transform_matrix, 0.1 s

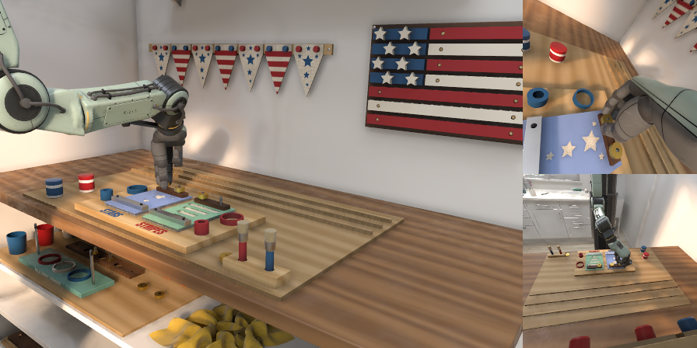R 505 325 65, 0 3 -100, 30 95 3, 16, tips 19 37 148, 31 72 150, 7 73 149, -13 51 68. Base. Camera 192 -825 380, 45 86 -24, 89 -45 2
matrix: -0.954 0.301 0.005 0.505 0.301 0.953 0.027 0.325 0.004 0.027 -1.000 0.065; gripper: 0.016; thumb: 0.019 0.037 0.148; index: 0.031 0.072 0.150; middle: 0.007 0.073 0.149; ring: -0.013 0.051 0.068
base: 0.000 0.000 0.000

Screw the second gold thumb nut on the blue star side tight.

matrix: -0.848 0.530 0.020 0.504 0.531 0.847 0.026 0.325 -0.003 0.033 -0.999 0.065; gripper: 0.002; thumb: 0.023 0.052 0.144; index: 0.030 0.065 0.148; middle: 0.007 0.067 0.147; ring: -0.013 0.052 0.068
